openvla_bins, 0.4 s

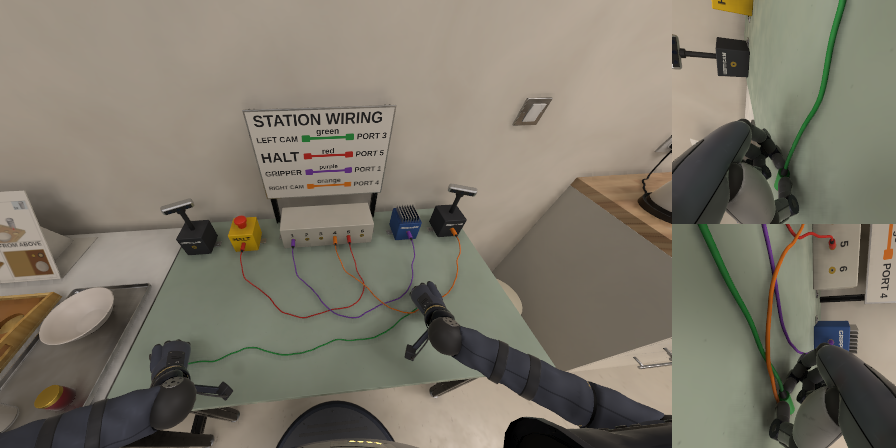R 289 238 693, 59 28 76, -49 -63 61, 2, tips 17 34 106, 18 58 108, 7 44 68, -10 40 61, -21 39 55. L -427 365 568, -67 59 45, 16 70 -69, 2, tips 18 -34 106, 19 -59 107, 6 -44 68, -10 -40 60, -21 -40 54. Base. Camera 661, 0 -70 -71

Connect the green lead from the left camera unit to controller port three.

128 125 125 127 127 127 0 128 128 128 128 128 128 128 128 125 128 129 126 127 128 126 128 124 124 128 129 129 0 128 128 128 128 129 128 128 128 125 128 127 126 128 128 126 128 128 128
